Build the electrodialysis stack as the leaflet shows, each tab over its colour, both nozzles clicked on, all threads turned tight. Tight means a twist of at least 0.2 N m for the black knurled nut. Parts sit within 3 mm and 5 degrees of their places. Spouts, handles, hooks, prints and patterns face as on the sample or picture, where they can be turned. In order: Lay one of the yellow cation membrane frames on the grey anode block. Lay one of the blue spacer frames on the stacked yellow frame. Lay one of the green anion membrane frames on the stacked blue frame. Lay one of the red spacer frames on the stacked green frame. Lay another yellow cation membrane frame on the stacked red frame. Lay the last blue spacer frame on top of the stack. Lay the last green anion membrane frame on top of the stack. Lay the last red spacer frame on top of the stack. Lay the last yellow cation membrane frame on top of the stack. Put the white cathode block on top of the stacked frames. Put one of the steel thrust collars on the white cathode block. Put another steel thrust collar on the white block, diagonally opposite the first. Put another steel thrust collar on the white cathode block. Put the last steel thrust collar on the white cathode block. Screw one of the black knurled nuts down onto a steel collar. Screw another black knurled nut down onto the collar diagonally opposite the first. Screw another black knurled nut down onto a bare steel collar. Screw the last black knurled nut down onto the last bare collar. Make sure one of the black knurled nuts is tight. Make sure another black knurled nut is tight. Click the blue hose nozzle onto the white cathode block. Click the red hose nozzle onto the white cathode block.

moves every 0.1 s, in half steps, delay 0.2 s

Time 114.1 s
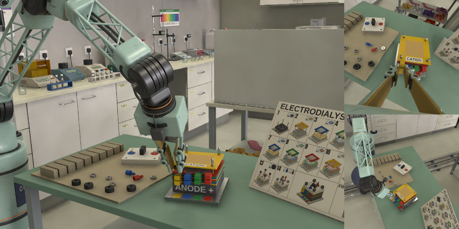C513 R502607533515586549596500471016e411482563

R500504500
hold
hold
R500500500498500501510
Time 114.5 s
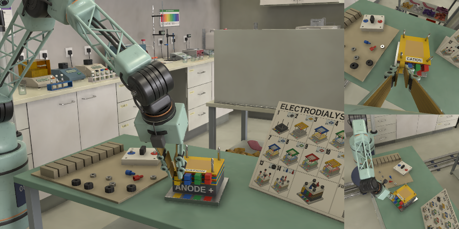C513 R502610533515585550596500471016e412483562

R500500500498500501508
hold
hold
hold
hold
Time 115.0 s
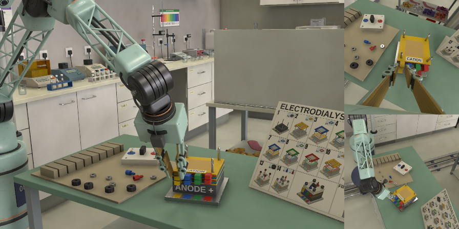C513 R502610533515586549596500471024e412483562

hold
hold
R497474493
R494448485
R489432489501508502500
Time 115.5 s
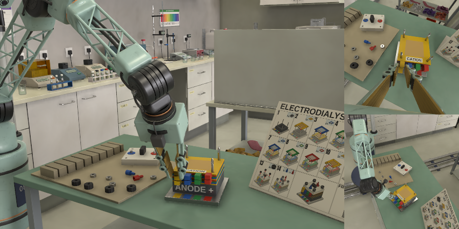C513 R502610533515586549596500471025e412483562

R489442504502516506500
R488462524503526507500
R487482535504534509500
R488494543504538511500
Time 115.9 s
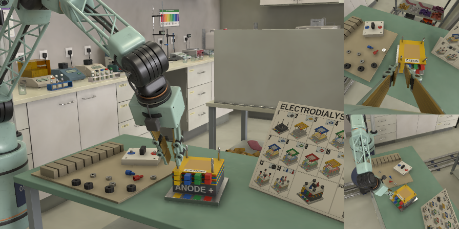C513 R500598532517586548593502463025e408477564

R487494545502538512500
R486492548502538512500
R485492546502538510500
R485492544502540512500
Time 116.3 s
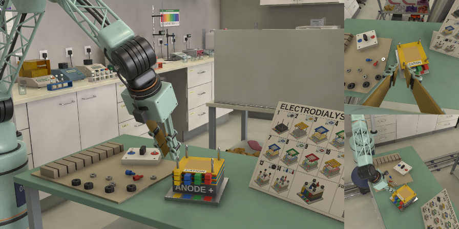C513 R498597540523586545581509443025e402467572

R487492545502538512500
R487494545502538512500
R487494545502538512500
R485494546502538512500
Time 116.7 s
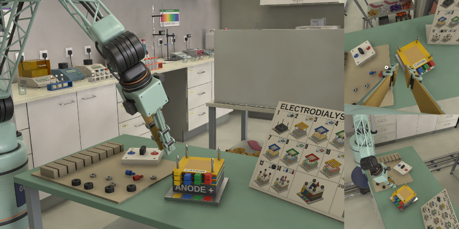C513 R494595550529588538558516420025e396457581

R485494546502538512500
R486494548502538512500
R487494545502538512500
R487494545502538512500
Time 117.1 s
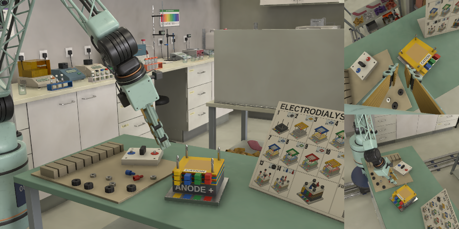C513 R491594560532589531532521408025e390449591

R487496545502538512500
R485496546502538512500
R487498545504538511500
R485500546504536511500
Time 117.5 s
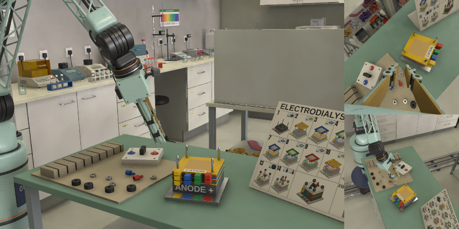C513 R488593569533592523503524403025e385443601

R487502545502538512512
R486504548502538512500
R487504545502538512500
R487504545504538511500
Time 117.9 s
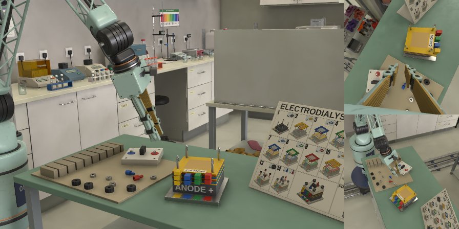C513 R486593579531594516474525406025e382439610

R485506546504538511500
R487508545502538512500
R485508546502538512500
R487510545502538512500
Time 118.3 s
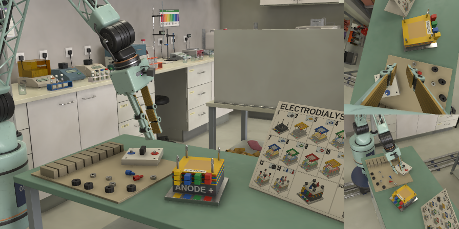C513 R483594587528595511451524416037e380436618

R485510544504540511500
R487512545504540511500
R485510546504538511500
R487510545504538511500
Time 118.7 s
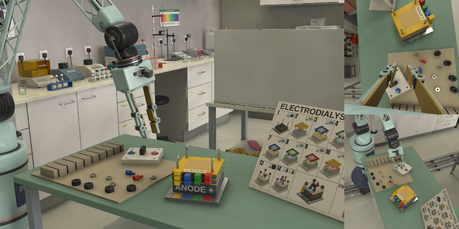C513 R480597598522597504425520436037e379434625

R487508545504538511500
R487510545502538512500
R485510546502540512500
R485510546504540511500
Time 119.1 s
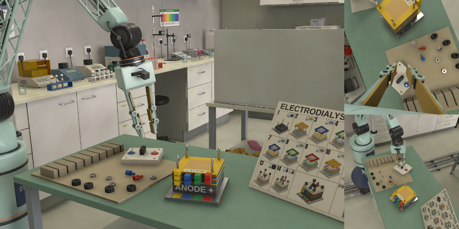C513 R477598607516599501410514459036e381434630

R486510544504538511500
R490510536504538511500
R492508529504536511500
R494506519504534509500
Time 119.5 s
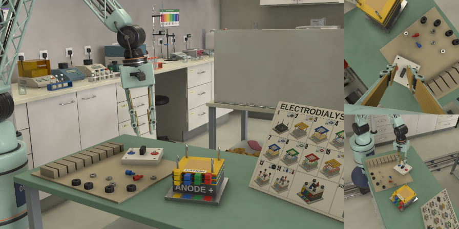C513 R474600616508600498401508487037e383435635

R496508517504530509500
R494520524502522506500
R490534531503512503500
R490546530
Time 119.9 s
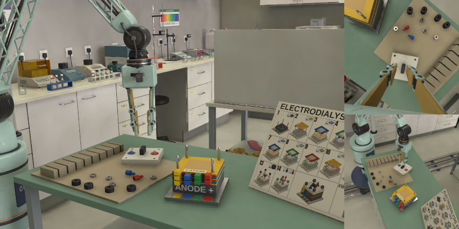C513 R473602620502600499400502508037e387436636

R494550517
R499534509
R499514503
R500502500
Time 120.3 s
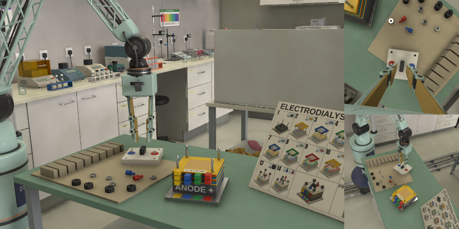C513 R471612625500600500401500514036e392439638

hold
hold
R500500500
R500504500500500500490
R500520500
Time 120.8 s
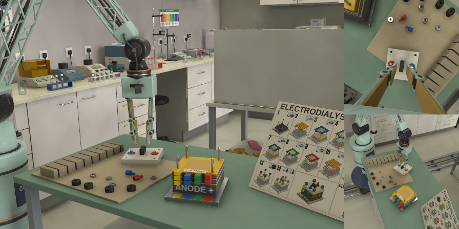C513 R471612625500600500401500514037e393439637

R501538502
R501544502
R498538501
R498522501
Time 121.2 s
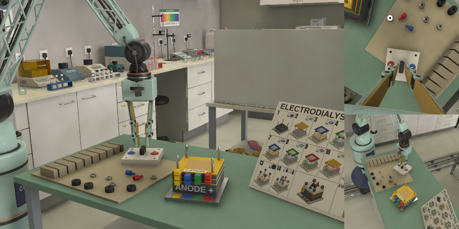C513 R471616625500600500401500514027e396441637

R500508500
hold
R500498500500500500484
hold
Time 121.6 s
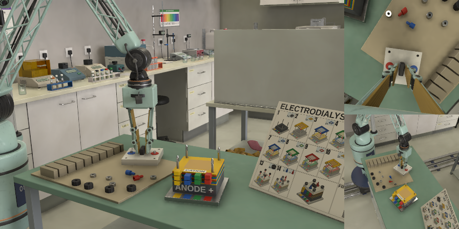C513 R471622626500600500401500514027e400443637

R500500500
hold
hold
hold
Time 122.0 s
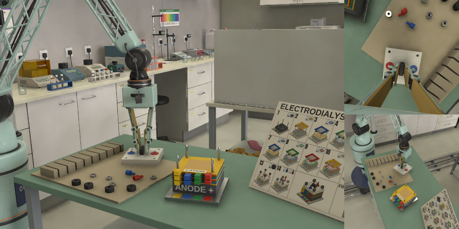C513 R471621626500600500401500514017e400443637

hold
R500500500500500500492
hold
hold
hold
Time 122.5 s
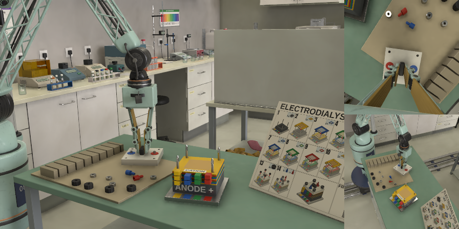C513 R471621626500600500401500514017e400443636

hold
R501474497
R505448496500498500500
R511422483500488500500
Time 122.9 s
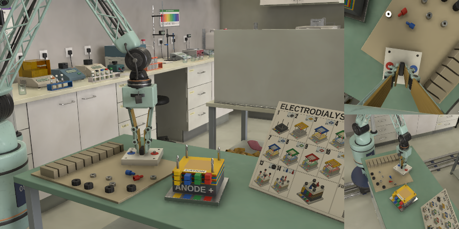C513 R471621625500600500401500514017e400443636

R521410471500478500500
R529404459500470500500
R536404452499466498500
R538410447499466498500
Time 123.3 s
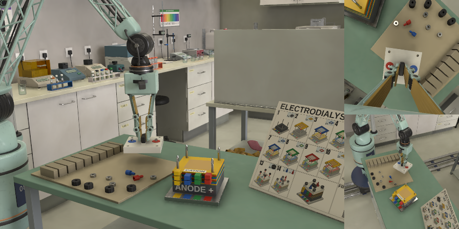C513 R474606622499600500400499503016e392439636

R539412445499466498500
R543426437497464499500
R547440433497464497500
R546458436497464497500
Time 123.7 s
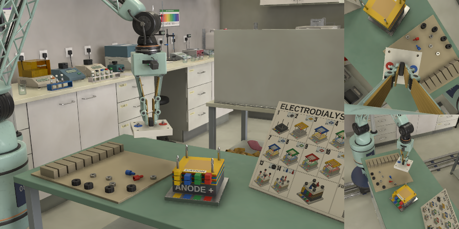C513 R480590612499600501402499481016e387437633

R541472440499464498500
R543484439497464499500
R547490433497462497500
R549496430497462497500
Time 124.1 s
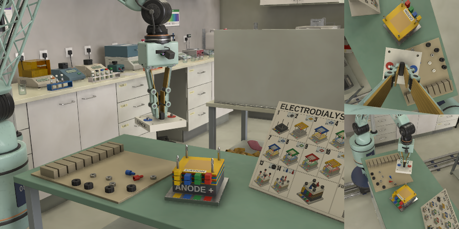C513 R490580599499600501410500455016e391439628

R550496428499464498500
R552498427499464498500
R552498427499462496500
R552496427497462497500
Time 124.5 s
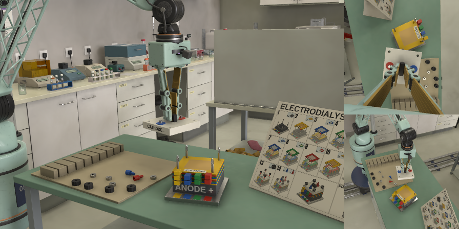C513 R501579584499600501428500431016e399445620

R552496427497464497500
R552498427497464497500
R548500429499464496500
R540500442499466496500
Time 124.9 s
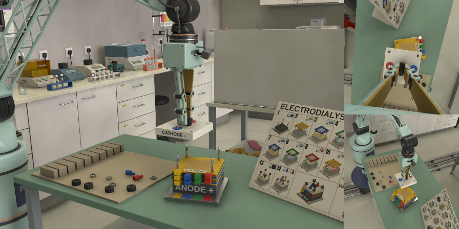C513 R512579569499600501450500414016e409454612

R529504459497472497500
R518516474497484497500
R514526480
R508524488
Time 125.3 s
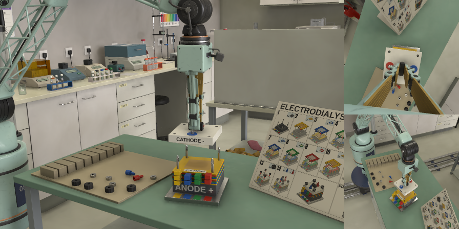C513 R519580558499600501469501405016e416462604

R503510497
R498498501498500501500
hold
hold
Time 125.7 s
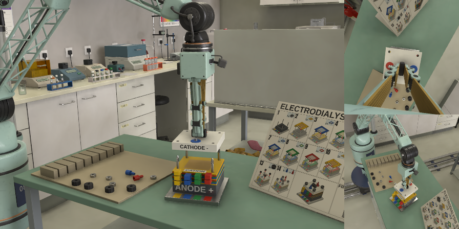C513 R521585555500600501471501404016e419464602

hold
R501508502
R499522503
R499528503
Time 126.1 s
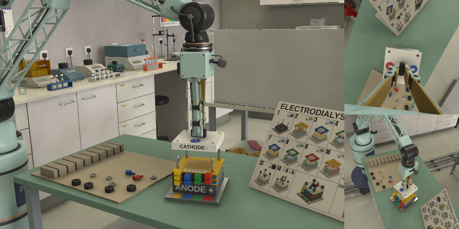C513 R521585556500600500471500404016e419464603

R496522501
R498518501
R498520501
R500526500
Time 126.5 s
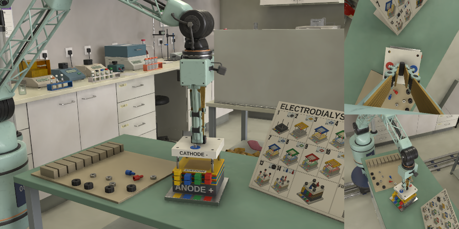C513 R521590556500600500471500404016e420465602

R500530500
R500532500
R500528500
R500520500
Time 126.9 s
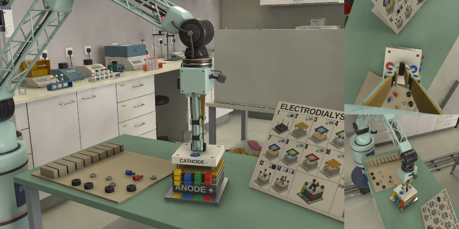C513 R521597556500600500471500404016e421467602

R498514501
R498504501
R500498500
hold
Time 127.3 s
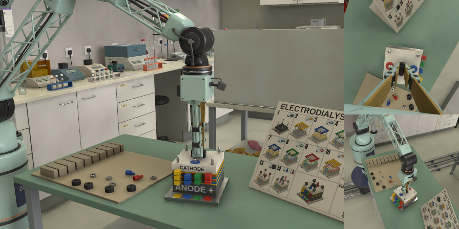C513 R521602556500600500471500404016e423469601

hold
R500500500500500500513
hold
hold
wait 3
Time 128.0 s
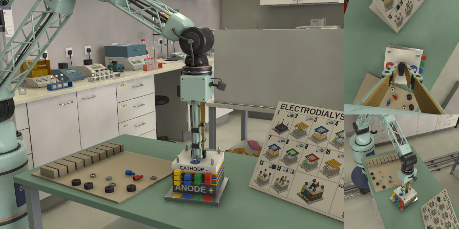C513 R521602556500600500471500404030e423469601

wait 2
R500474500
R495448504
R465438520500496500500
R432456536500490500500
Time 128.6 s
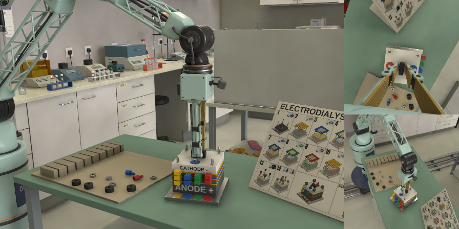C513 R521599556500600500471500404030e423468601

R409476547500486500500
R399492551501484502500
R401516550501484504500
R407538548501482504504
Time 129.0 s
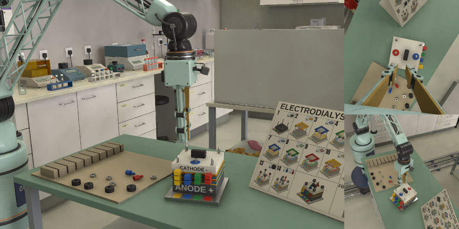C513 R507591563501600499478500402030e411457607

R423564540503482503500
R439584531503484503500
R457588523501486504500
R470580516501490504500
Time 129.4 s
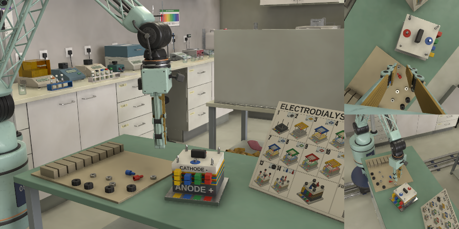C513 R489600572502600500491500400034e400448612

R482566509501494502500
R491558504
R497536503
R500516500
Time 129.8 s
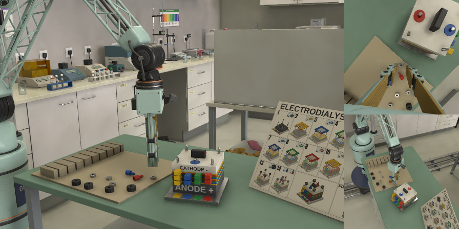C513 R483616575500600500497500400034e404450610

hold
R500500500
hold
hold
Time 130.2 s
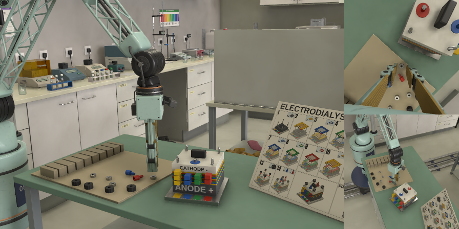C513 R483620575500600500497500400034e406452609

R500518500500500500497
R500534500
R500542500
R501532502
R501518502
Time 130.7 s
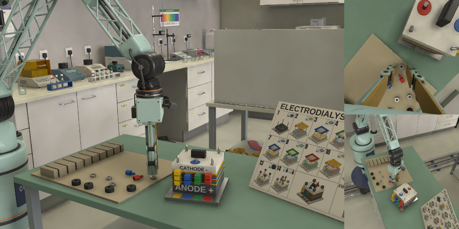C513 R483622575500600500497500400034e408454609

R500508500
hold
R500500500500500500486
hold
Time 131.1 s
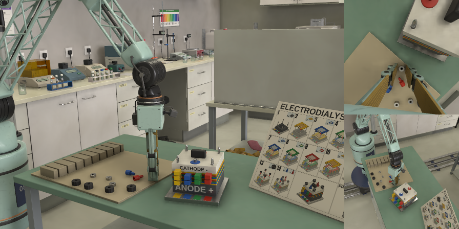C513 R483628575500600500497500400031e411456608

hold
hold
hold
hold
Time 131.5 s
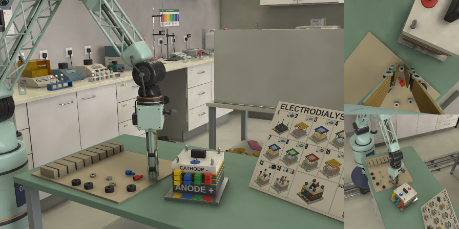C513 R483628575500600500497500400021e411456608

R500500500500500500495
hold
hold
R500474500
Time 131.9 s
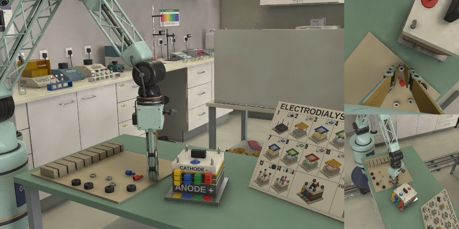C513 R483628575500600500497500400020e411456608

R501446497
R503414492
R510404486
R514396482
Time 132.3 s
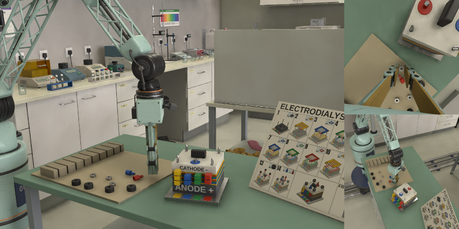C513 R483620575501600500497500400020e408454609

R519398476
R528408462
R539422445
R552450427
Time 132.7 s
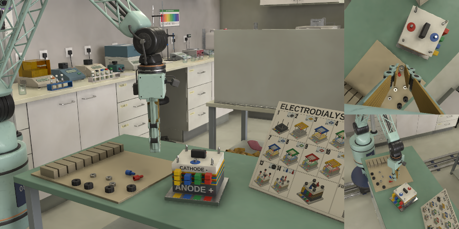C513 R486599571500600500497500400020e399447611

R559474418
R559496418
R553506426
R539522445
